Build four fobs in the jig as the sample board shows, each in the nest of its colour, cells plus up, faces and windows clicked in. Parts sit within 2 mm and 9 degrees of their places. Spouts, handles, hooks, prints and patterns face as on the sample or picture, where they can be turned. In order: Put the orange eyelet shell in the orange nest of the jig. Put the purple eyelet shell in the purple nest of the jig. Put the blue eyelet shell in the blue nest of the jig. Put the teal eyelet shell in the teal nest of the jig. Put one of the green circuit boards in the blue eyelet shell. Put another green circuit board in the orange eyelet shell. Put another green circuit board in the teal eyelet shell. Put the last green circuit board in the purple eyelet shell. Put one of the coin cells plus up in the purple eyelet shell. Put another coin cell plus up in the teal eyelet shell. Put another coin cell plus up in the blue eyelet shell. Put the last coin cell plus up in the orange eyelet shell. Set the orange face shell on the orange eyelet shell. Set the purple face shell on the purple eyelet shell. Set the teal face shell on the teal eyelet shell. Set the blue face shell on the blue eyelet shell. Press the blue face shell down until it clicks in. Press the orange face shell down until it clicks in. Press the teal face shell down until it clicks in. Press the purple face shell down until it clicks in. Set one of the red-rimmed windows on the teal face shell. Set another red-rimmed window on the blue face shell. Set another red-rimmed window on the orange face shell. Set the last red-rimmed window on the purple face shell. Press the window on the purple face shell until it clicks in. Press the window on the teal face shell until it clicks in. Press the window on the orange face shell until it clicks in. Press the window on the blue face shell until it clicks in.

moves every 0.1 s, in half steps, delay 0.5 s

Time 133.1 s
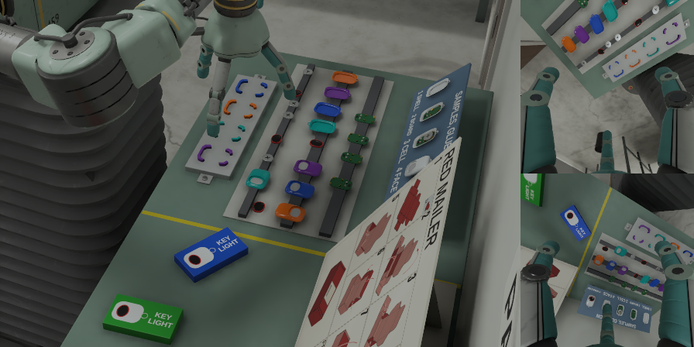C542 R492683495500600500536500593142t500418647i571541647m429541647e450636440 L508680578500600500464500407142t500582647i571459647m429459647e505639646

R498498499 L498498499
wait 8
Lt500499500i499500500m501501500
R493498490 Lt500491500i492505500m508505500
R488498474 Lt500488500i490506500m510506500
R482498449 Lt500489500i490506500m510505500
R476498428 Lt500492500i491505500m509505500
R470498409 Lt500494500i490506500m510505500
R465496400 Lt500495500i490506500m510506500
R464496396 Lt500495500i490505500m509506500
R464498396 Lt500493500i490506500m510506500
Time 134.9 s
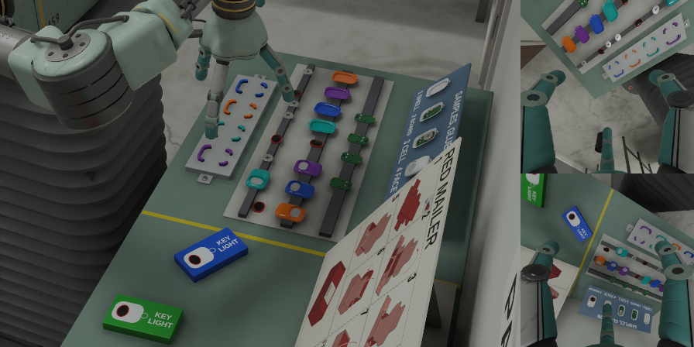C542 R490683492500600500536500593142t500418647i571541647m429541647e448636437 L508680578500600500464500407125t500570647i561465647m439465647e505639646

R465498393 Lt500492500i490506500m510506500
R465498393 Lt500492499i490506498m510506498
R465498393 Lt500492500i490506494m510506494
R466498395 Lt500491500i490506490m510506490
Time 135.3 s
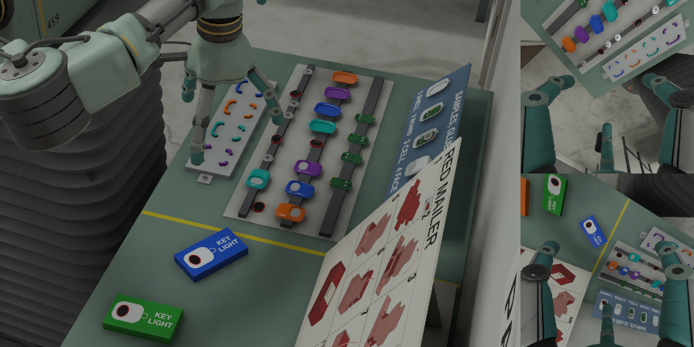C542 R485683475500600500536500593142t500418647i571541647m429541647e435637428 L507680578500600500464500407102t500563647i550471647m450471647e505639646

R466498395 Lt500491500i490506488m510505488
R466498395 Lt500488494i496502494m504502494
R464498396 Lt500488490i497501495m503502495
R465496398 Lt500488488m501501498
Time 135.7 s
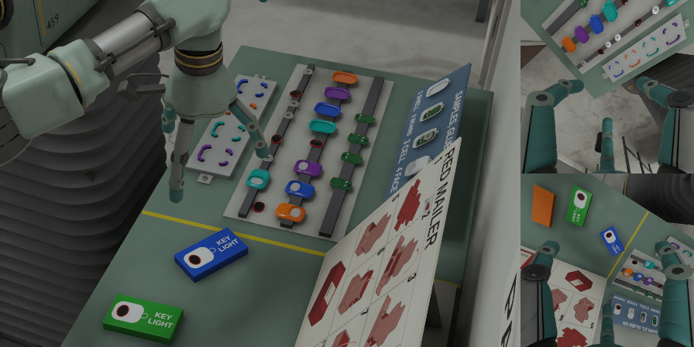C542 R480683457500600501536500593142t500418647i571541647m429541647e421637420 L507680578500600500464500407076t500553646i537479645m463479645e505639646

R468498401 Lt500491495i496502497m504502497
R471496411 Lt500490499i488507493m513507493
R476498430 Lt500502502i501500500m500499500
R483496453 Lt500502497m497498502
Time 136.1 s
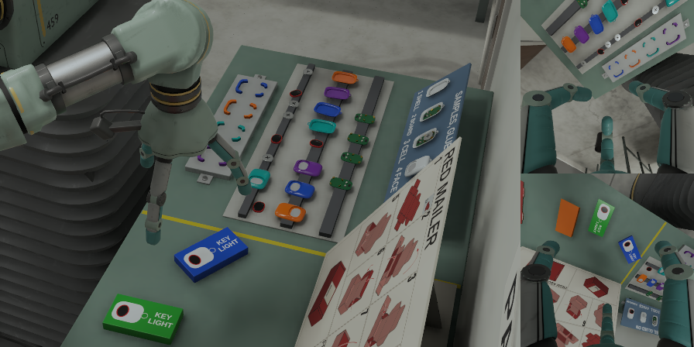C542 R474683438500600501536499593142t500418647i571541647m429541647e408638416 L507680578500600500464500407053t500539641i528484634m471484634e505639646

R490498476 Lt500503496
hold
hold
Lm499500500
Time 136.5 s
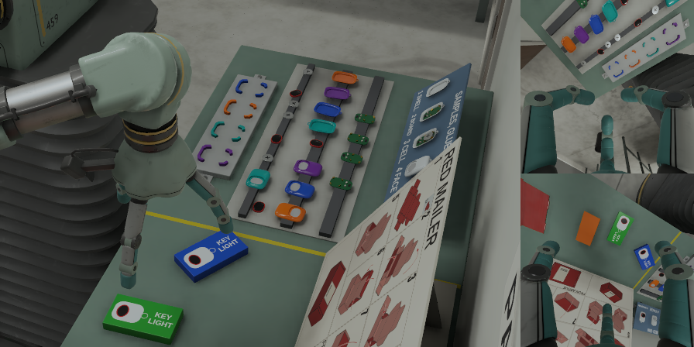C542 R469683421500600501536500593142t500418647i571541647m429541647e400638414 L507680578500600500464500407039t500530637i523487630m478487630e505639646

hold
hold
hold
R497494503 L497496503
